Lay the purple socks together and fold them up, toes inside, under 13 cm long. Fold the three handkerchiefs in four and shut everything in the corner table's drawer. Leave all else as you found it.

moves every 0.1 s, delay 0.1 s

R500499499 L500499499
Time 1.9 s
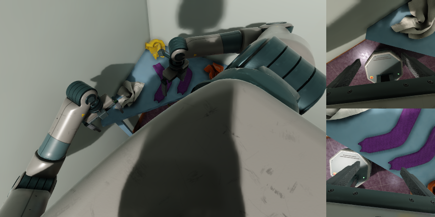C566 R515670361500600500572500569128e599592362 L434669313500600500572500570128e396630242 E455566

E508490
E528465
E552435
E569415
E567417
E548441
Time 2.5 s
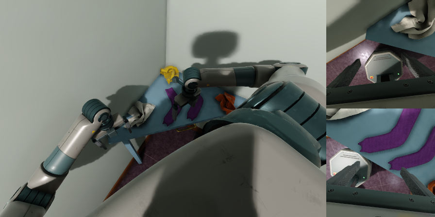C552 R539673352500600500584500554128e621595336 L449672321500600500584500554128e398632259 E467552

hold
hold
hold
hold
hold
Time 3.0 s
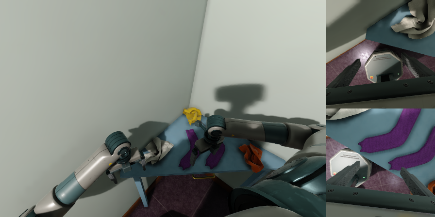C543 R553675344500600500591500543128e633597317 L460674324500600500590500543128e402635270 E474543

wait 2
B500495495
B499485486
B497472476
L504499500 B495460466
B494451457
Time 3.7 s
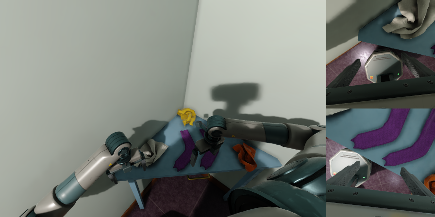C543 R554674344501600500591500542128e635597318 L462674324501600500590499543128e404635270 E474543

B493444450
B492440447
B492438445
B492439445
B492442447
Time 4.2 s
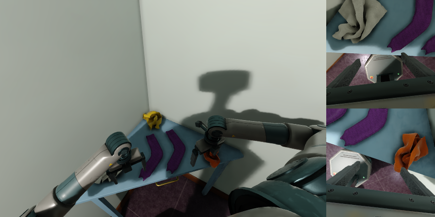C543 R553675343500600500591500543128e633597317 L460674324500600500590500543128e402635269 E474543

B493447452
B494455460
B496465469
B498477479
B499489489
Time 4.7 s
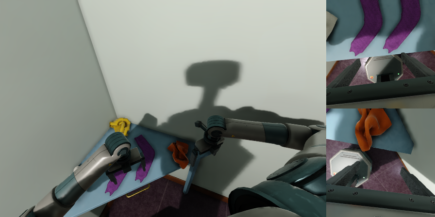C543 R551675343499600500590501543128e631597317 L459674324500600500590500543128e399635269 E474543

hold
hold
hold
hold
hold
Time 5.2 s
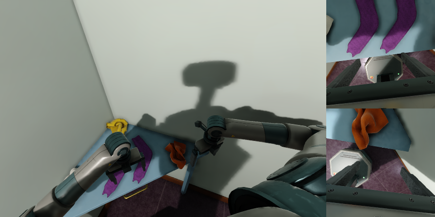C543 R553675344500600500590500543128e633597318 L461674324500600500590500543128e402635270 E474543

hold
hold
hold
hold
hold
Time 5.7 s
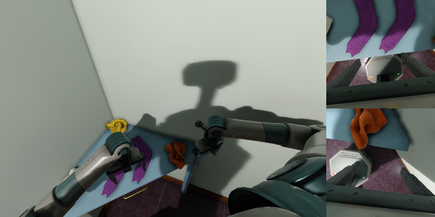C543 R553675344500600500591500543128e633597318 L460674324500600500590500543128e402635270 E474543

hold
hold
hold
E506501
E527506
E557512
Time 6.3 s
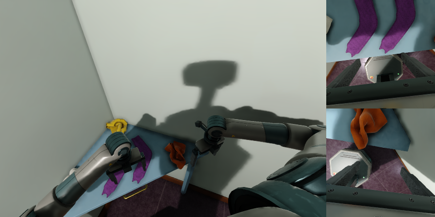C543 R554675343500600500591500542128e634597316 L461674325500600500591500542128e402635271 E475543

E584518
E593520
E579517
hold
hold
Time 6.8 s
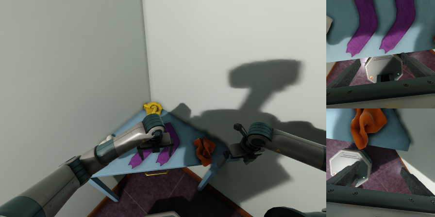C548 R591673315500600500600500504128e654596260 L498673333500600500600500504128e423633306 E497548

hold
hold
hold
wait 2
R497498502500501500500 L500500499500499500500e500498503
R496498505500503500494 L500502500500497500491e499495505
